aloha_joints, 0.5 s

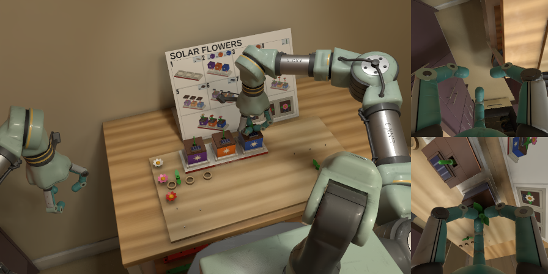R joints 109 25 -111 82 -103 100 -101, 557 -153 97, -3 -5 -100, 54 -84 3, 12, tips 0 -12 133, 16 9 132, -10 4 133. L joints 115 65 -103 104 -118 119 -75, 447 387 146, 0 -1 -100, 30 -95 1, 42, tips 0 29 133, 25 -14 133, -25 -14 133. Torso joints 328. Base. Camera -115 177 847, 66 -18 -73, -29 -96 -3
[2.010, 1.131, -1.797, 1.808, -2.059, 2.084, -1.301, 0.29, 0.000, 0.029, 0.133, 0.025, -0.014, 0.133, -0.025, -0.014, 0.133, 1.896, 0.437, -1.930, 1.440, -1.798, 1.748, -1.755, 0.08, 0.000, -0.012, 0.133, 0.016, 0.009, 0.132, -0.010, 0.004, 0.133, 0.328, 0.000, 0.000, 0.000]

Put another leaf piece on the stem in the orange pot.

[2.010, 1.131, -1.797, 1.808, -2.059, 2.084, -1.301, 0.29, 0.000, 0.029, 0.133, 0.026, -0.015, 0.133, -0.026, -0.015, 0.133, 1.896, 0.437, -1.930, 1.439, -1.798, 1.748, -1.755, 0.23, 0.000, -0.025, 0.133, 0.021, 0.012, 0.132, -0.021, 0.011, 0.133, 0.328, 0.000, 0.000, 0.000]
